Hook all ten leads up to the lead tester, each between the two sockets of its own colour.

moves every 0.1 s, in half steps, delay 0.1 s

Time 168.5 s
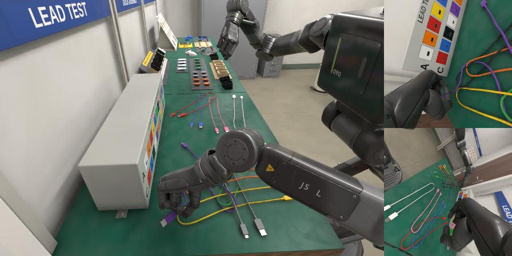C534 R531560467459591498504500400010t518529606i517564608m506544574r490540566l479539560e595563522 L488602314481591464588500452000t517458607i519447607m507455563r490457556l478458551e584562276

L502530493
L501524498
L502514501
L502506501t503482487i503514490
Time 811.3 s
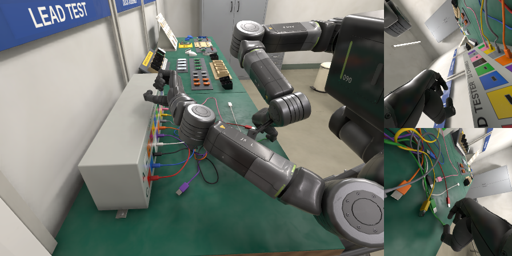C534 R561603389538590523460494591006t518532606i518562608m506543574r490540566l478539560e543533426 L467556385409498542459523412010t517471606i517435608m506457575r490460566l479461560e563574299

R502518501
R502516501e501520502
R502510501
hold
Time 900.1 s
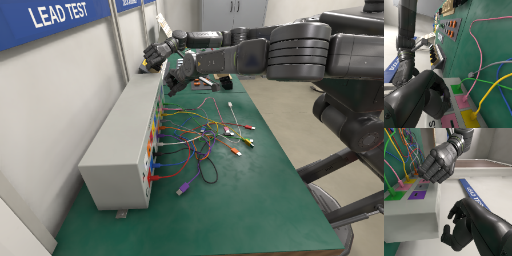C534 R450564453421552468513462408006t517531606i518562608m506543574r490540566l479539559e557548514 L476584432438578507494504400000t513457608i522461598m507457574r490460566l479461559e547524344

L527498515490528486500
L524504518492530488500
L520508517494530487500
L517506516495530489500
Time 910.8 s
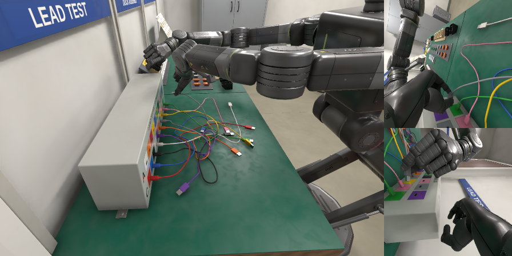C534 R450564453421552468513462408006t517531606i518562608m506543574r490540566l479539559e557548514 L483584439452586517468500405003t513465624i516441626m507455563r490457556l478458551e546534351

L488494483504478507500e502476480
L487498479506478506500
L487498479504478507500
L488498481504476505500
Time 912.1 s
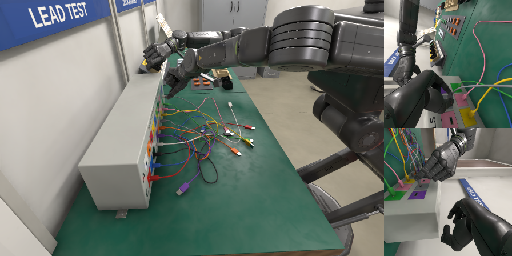C534 R450564453421552468513462408006t517531606i518562608m506543574r490540566l479539559e557548514 L476583431440580502504505400003t513465624i516441626m507455563r490457556l478458551e547519345

L499498498t507472488
hold
hold
hold
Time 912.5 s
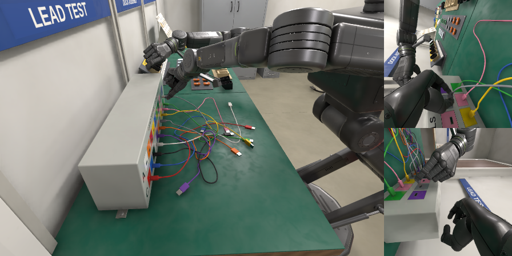C534 R450564453421552468513462408006t517531606i518562608m506543574r490540566l479539559e557548514 L476583430441580502504505400003t514466624i516441625m507455563r490457556l478458551e547520345

hold
hold
hold
hold
L501496498501498502500
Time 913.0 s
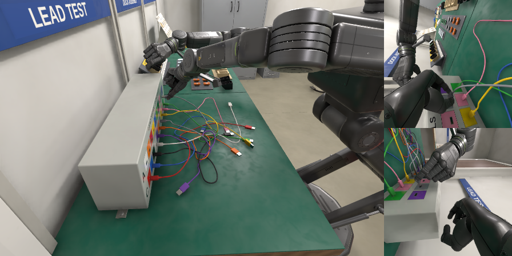C534 R450564453421552468513462408006t517531606i518562608m506543574r490540566l479539559e557548514 L476583431440580502503505400003t514466624i516441625m507455563r490457556l478458551e547520345

L499496496502496501500
L498496499
L498496499
L498498499500498500500
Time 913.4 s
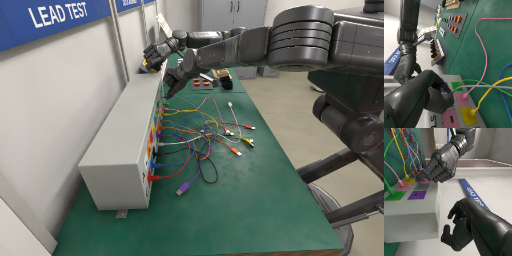C534 R450564453421552468513462408006t517531606i518562608m506543574r490540566l479539559e557548514 L475583430440580502505506400003t514466624i516441625m507455563r490457556l478458551e547519346

hold
L499496498
L497496497
hold
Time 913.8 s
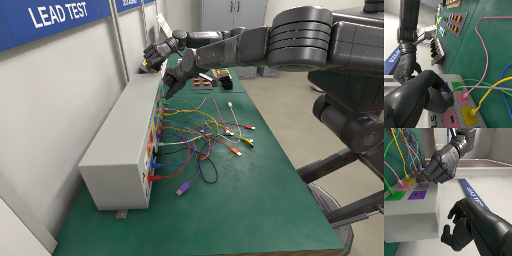C534 R450564453421552468513462408006t517531606i518562608m506543574r490540566l479539559e557548514 L474583430440580501506506400003t515466624i516441625m507455563r490457556l478458551e547519346

L497498497t505466484i507533483
Lt505461480i508537478
Lt506457475i509542473
Lt507453470i511545468
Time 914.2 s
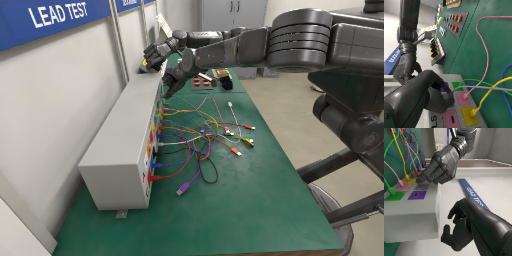C534 R450564453421552468513462408006t517531606i518562608m506543574r490540566l479539559e557548514 L474583431440580501506506400002t515465624i516441625m507455563r490457556l478458551e547520346

Lt509450465i512549462
Lt509450464i513551459
Lt508455468i514555456
Lt505463473i516561453
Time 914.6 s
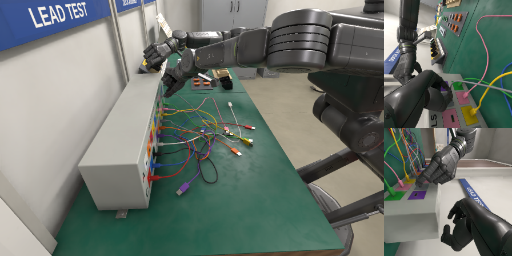C534 R450564453421552468513462408006t517531606i518562608m506543574r490540566l479539559e557548513 L473583430440580501506506400000t518452619i514430626m507455563r490457556l478458551e547520346

Lt501473482i514561460m500500499
Lt499480489i512557469m500499498r499499498l500499499
Lt497486494i510552476
Lt495493497i508546482
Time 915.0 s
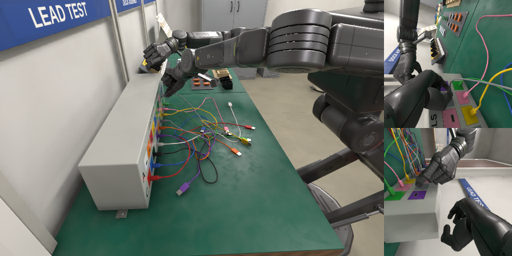C534 R450564453421552468513462408006t517531606i518562608m506543574r490540566l479539559e557548514 L473583430440580501506506400000t519451619i514429626m507454562r490457555l478458550e547520346

Li508542483
Lt499474487i508539480m500501501r500500501
Lt504458478i507535479l500501501
Lt507451473i507534477
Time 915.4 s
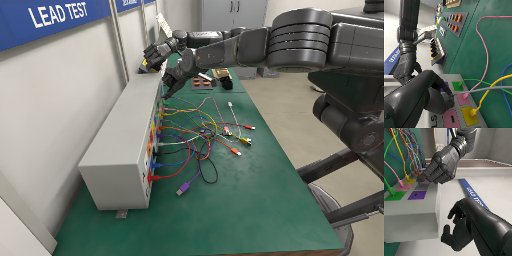C534 R450564453421552468513462408006t517531606i518562608m506543574r490540566l479539559e557548514 L474583430440580501506506400005t512470625i517446624m507455561r489456555l478457550e547520346

Lt510448468i509539472
Lt512445464i510542467
Lt514444461i511545463
Li511546462m500500501l501500500
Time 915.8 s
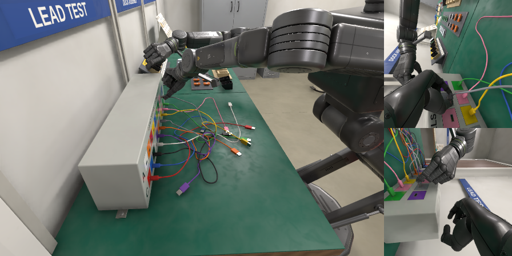C534 R450564453421552468513463408006t517531606i518562608m506543574r490540566l479539559e557548513 L474583430440580501506506400002t511467624i517444624m507455562r490456555l477458550e547520346

Lt513447463i511548461
Lt511450465i512551459
Lt507459471i514558454
Lt504467477i515564453
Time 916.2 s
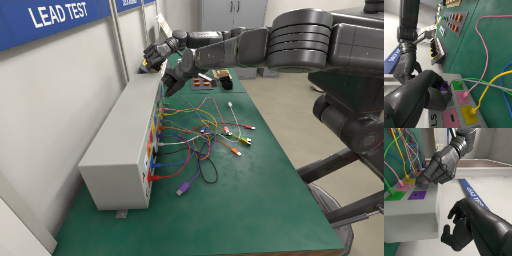C534 R450564453421552468513462408006t517531606i518562608m506543574r490540566l479539559e557548514 L474583430440580501506506400000t518450618i514428626m507455563r490456556l478458550e547520346

Lt502470479
hold
Lt499475484i513560464
L503498497t497480488i511556470
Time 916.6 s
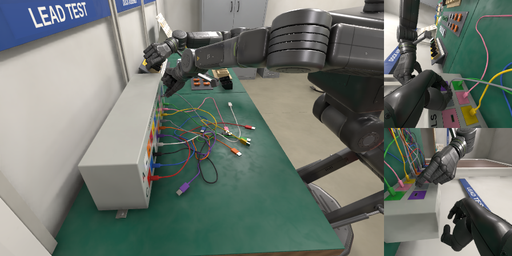C534 R450564453421552468513462408006t517531606i518562608m506543574r490540566l479539559e557548514 L473583430440580501506506400000t519450619i514428626m507455563r490456556l478458550e547520346

Lt496483491i510554474
L503498495t496485492i510551476
L503498495t497483492i509547478
Lt499478489i508542479
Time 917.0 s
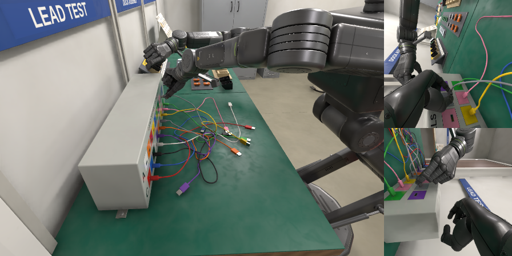C534 R450564453421552468513462408006t517531606i518562608m506543574r490540566l479539559e557548514 L474583430440580501506506400001t514462623i516438625m507455563r490456556l478458550e547520346

Lt503470486i507535481
Lt507465485i505528485
Lt509464485i505525486
hold
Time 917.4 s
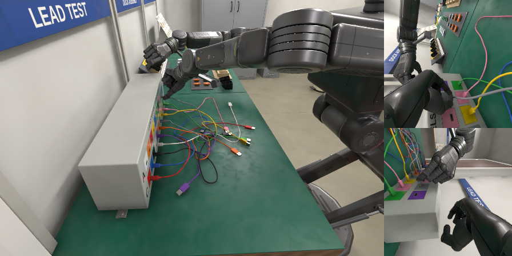C534 R450564453421552468513463408006t517531606i518562608m506543574r490540566l479539559e557548514 L474583429440580501506506400004t508469624i517447624m507455563r490456556l478458550e547520346

Lt510465486i505525487
hold
Lt510465486i505525487
hold
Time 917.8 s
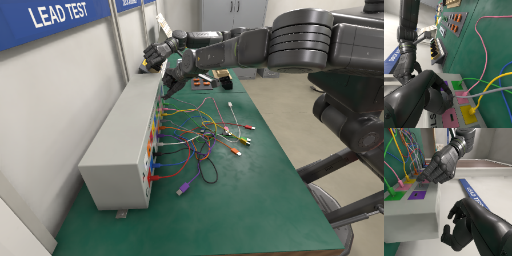C534 R450564453421552468513462408006t517531606i518562608m506543574r490540566l479539559e557548514 L474583430440580501506506400004t509469625i516446624m507455563r490456556l478458550e547520346

hold
hold
Lt511466486i505525487
hold
hold
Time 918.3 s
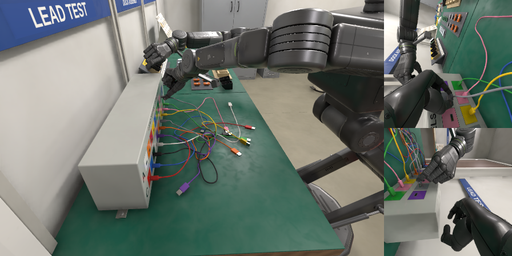C534 R450564453421552468513462408006t517531606i518562608m506543574r490540566l479539559e557548514 L474583430440580501506506400004t510469625i517446624m507455563r490456556l478458550e547520346

hold
L501498498
L502498499t511465485i505525487
L502500501
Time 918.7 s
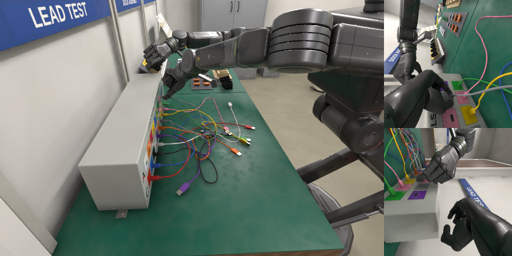C534 R450564453421552468513462408006t517531606i518562608m506543574r490540566l479539559e557548514 L474583430440580501506506400004t511469625i517445624m507455563r490456556l478458550e547520346

hold
L502498499t508472490i503518492
Lt507477492i502514494
Lt507473490i503518492
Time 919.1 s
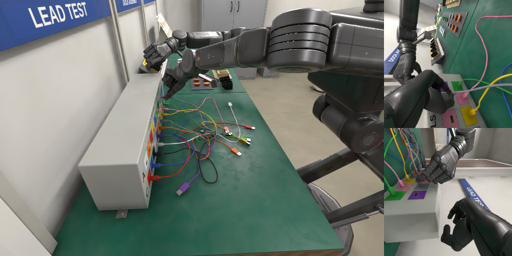C534 R450564453421552468513462408006t517531606i518562608m506543574r490540566l479539559e557548514 L474583430440580501506506400004t513468625i516444625m507455563r490456556l478458550e547520346

L501498498t506472489i504523490
Lt506470488i506527488
Lt506468486i506530485
Lt505472488i505528487
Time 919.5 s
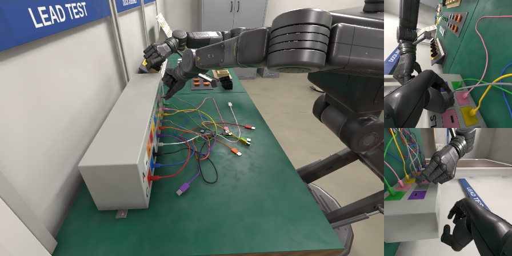C534 R450564453421552468513462408006t517531606i518562608m506543574r490540566l479539559e557548514 L474583430440580501506506400003t515466624i516441626m507455563r490456556l478458550e547520346

Lt505471487i506530485
Lt505470486i506531484
hold
L501498498t504473489i505528487
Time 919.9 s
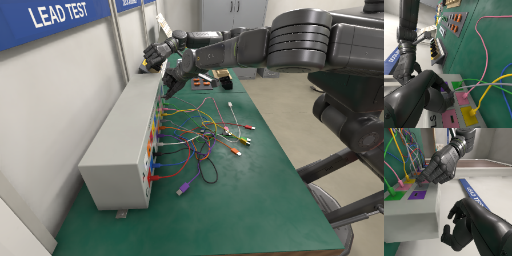C534 R450564453421552468513462408006t517531606i518562608m506543574r490540566l479539559e557548514 L474583430440580501506506400003t515465624i516441626m507455563r490456556l478458550e547520346

L499498498t503481493i503520492m499500499
L498498499t503484495i502517494
Lt503481493i503520492
Lt503477491i504523490
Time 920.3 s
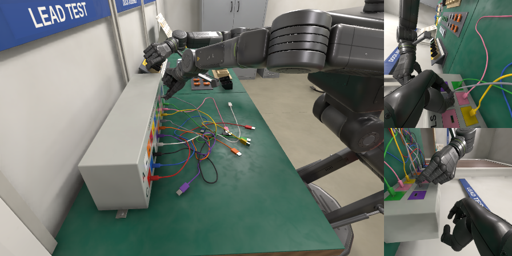C534 R450564453421552468513462408006t517531606i518562608m506543574r490540566l479539559e557548514 L474583430440580501506506400003t515466624i516441626m506455562r490456556l478458550e547521346

L499498496t503474490i505526489m500500501
Lt503472488i504528486
Lt504469486i504531484
hold
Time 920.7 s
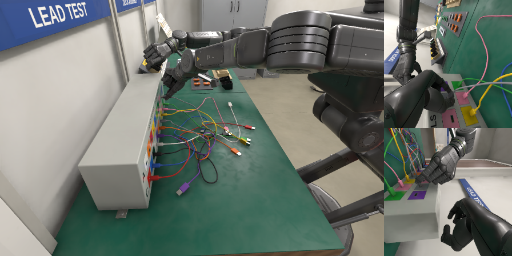C534 R450564453421552468513463408006t517531606i518562608m506543574r490540566l479539559e557548514 L474583430440580501506506400003t516466624i517441626m506455563r490456556l478458550e547521346

hold
L499496496501500502500t504469486
hold
L499496496501500504500
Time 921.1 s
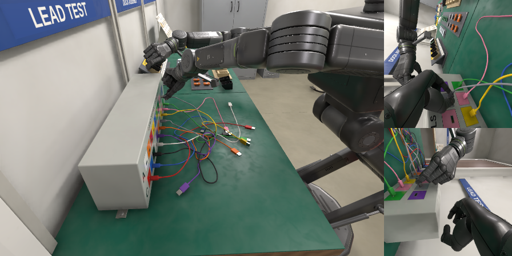C534 R450564453421552468513462408006t517531606i518562608m506543574r490540566l479539559e557548514 L474583430440580501506506400003t516466624i516441625m506455563r490456556l478458550e547521346

L499496498
hold
L497496497
hold
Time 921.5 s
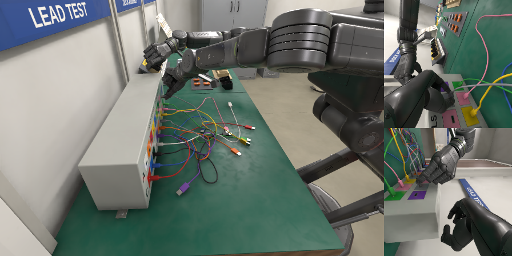C534 R450564453421552468513462408006t517531606i518562608m506543574r490540566l479539559e557548514 L474583431439579502505506400003t516466624i516441625m506455563r490456556l478458550e547520346

hold
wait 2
Lt502469486
hold
hold
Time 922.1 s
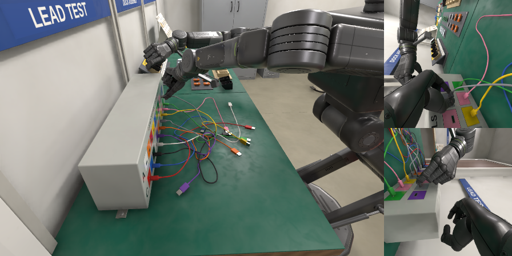C534 R450564453421552468513462408006t517531606i518562608m506543574r490540566l479539559e557548513 L473583431439579502505506400003t516466624i516441625m506455563r490456556l478458550e547521346

hold
L495498497
L493500496
L493500496
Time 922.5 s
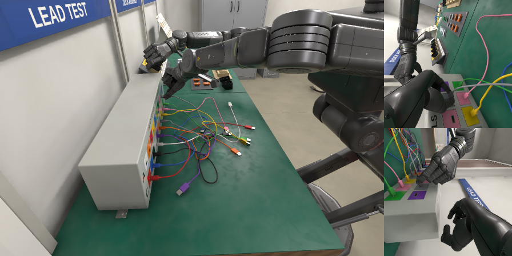C534 R450564453421552468513462408006t517531606i518562608m506543574r490540566l479539559e557548513 L473583430439579502505506400003t515466624i516441625m506455563r490456556l478458550e547521346

L493500496
L490498495
hold
hold
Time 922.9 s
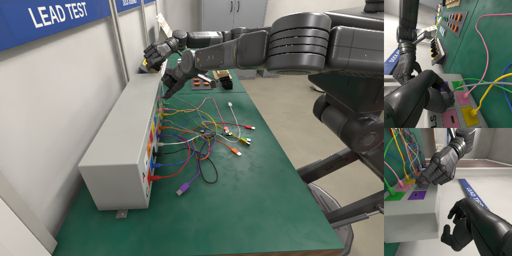C534 R450564453421552468513463408006t517531606i518562608m506543574r490540566l479539559e557548513 L473583431439579502505506400003t516466624i516441625m506455563r490456556l478458550e547522346

L492498494499498502500
hold
L494498495
hold
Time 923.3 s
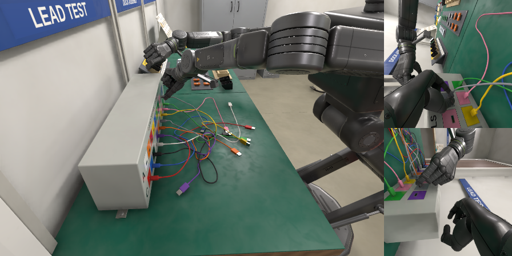C534 R450564453421552468513462408006t517531606i518562608m506543574r490540566l479539559e557548513 L473583431439579501506506400002t516466624i516441625m506455563r490456556l478458550e547521347

Lt501470486
hold
L492498494
L490498495
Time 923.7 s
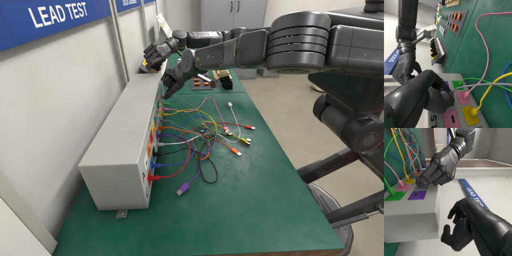C534 R450564453421552468513462408006t517531606i518562608m506543574r490540566l479539559e557548513 L473583431439579501506506400002t515465624i516441625m506455563r490456556l478458550e547521347

L489498493
L488498493
hold
L488500493
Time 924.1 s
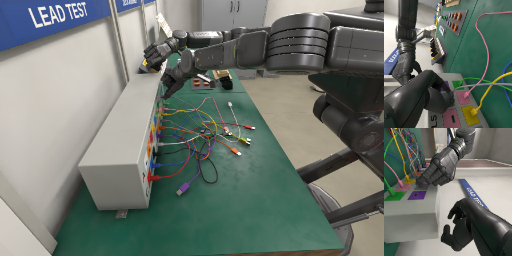C534 R450564453421552468513463408006t517531606i518562608m506543574r490540566l479539559e557548513 L472583431439579501506506400002t515465624i516441625m506455563r490456556l478458550e547522347

hold
hold
hold
L487498491t500470487
L487496491
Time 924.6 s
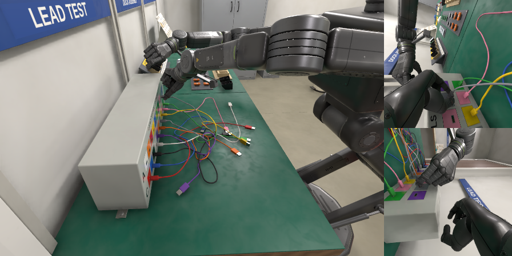C534 R450564453421552468513463408006t517531606i518562608m506543574r490540566l479539559e556548513 L472583431439579501506506400002t515465624i516441625m506455563r490456556l478458550e547523347

L486496490
hold
hold
L488498489
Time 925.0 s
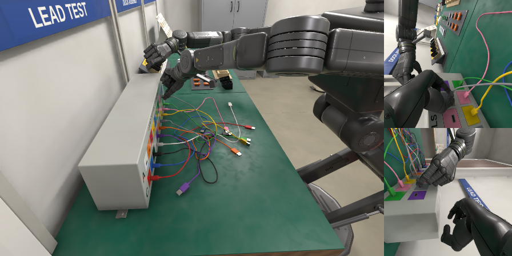C534 R450564453421552468513462408006t517531606i518562608m506543574r490540566l479539559e556548513 L472583430439579501505506400002t515465624i516441625m506455563r490456556l478458550e547523347

L486498490
L487498491
L488498493
hold
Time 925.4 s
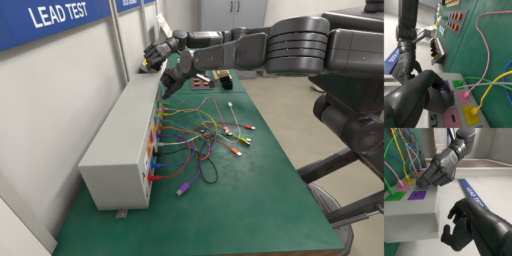C534 R450564453421552468513462408006t517531606i518562608m506543574r490540566l479539559e556548513 L472583430439579501505506400002t515466624i516441625m506455563r490456556l478458550e547523347

L488498495
hold
L488498493t499470487i506531484
L487498491
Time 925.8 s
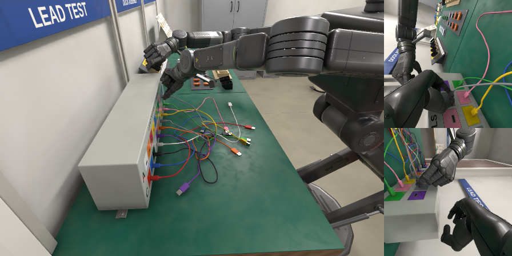C534 R450564453421552468513463408006t517531606i518562608m506543574r490540566l479539559e556548513 L472583431439579501506506400003t515466624i516442625m506455563r490456556l478458550e547523347

hold
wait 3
L487498491
L486498490
hold
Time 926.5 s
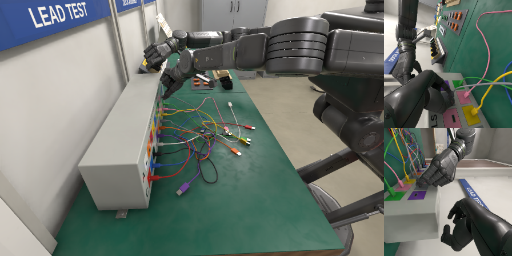C534 R450564453421552468513462408006t517531606i518562608m506543574r490540566l479539559e556548513 L472583431439579501506506400003t515466624i517442625m506455563r490456556l478458550e547523347

L486498490
L484498490
L485498492
hold
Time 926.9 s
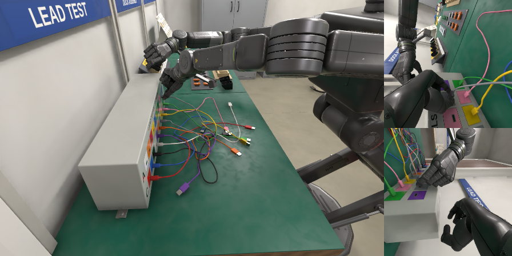C534 R450564453421552468513462408006t517531606i518562608m506543574r490540566l479539559e556548513 L471583430439579501505506400003t515466624i517442625m506455563r490456556l478458550e547524347

hold
L487498491
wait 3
L487496491
hold
L487494491
L486494490
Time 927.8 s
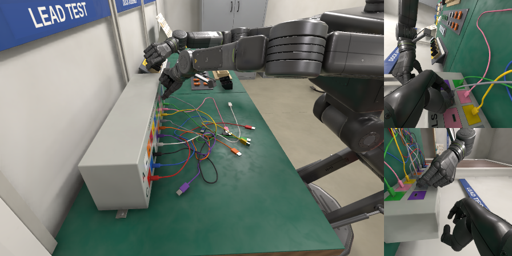C534 R450564453421552468513462408006t517531606i518562608m506543574r490540566l479539559e556548513 L471583430439579501505506400003t515466624i517442625m506455563r490456556l478458550e547524347

L484494490
hold
L485496492
hold
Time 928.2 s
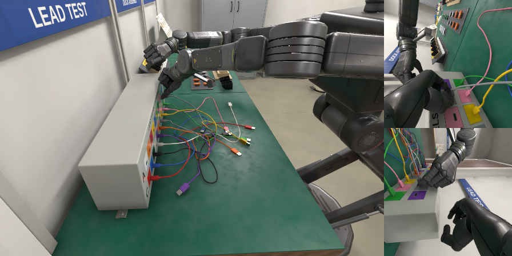C534 R450564453421552468513462408006t517531606i518562608m506543574r490540566l479539559e556548513 L470583430439579501505506400002t514466624i517442625m506455563r490456556l478458550e546524347

L487498491
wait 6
L489498493
L492498494
L496498495
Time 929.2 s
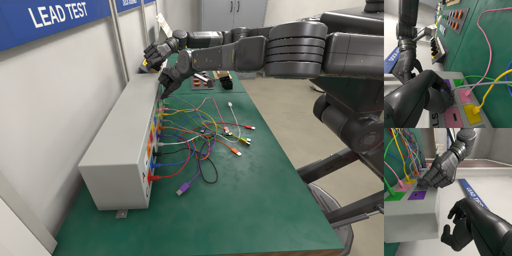C534 R450564453421552468513462408006t517531606i518562608m506543574r490540566l479539559e556548513 L470583430439579501506506400003t513466624i517442625m506455563r490456556l478458550e546525347

L499496496
hold
hold
hold
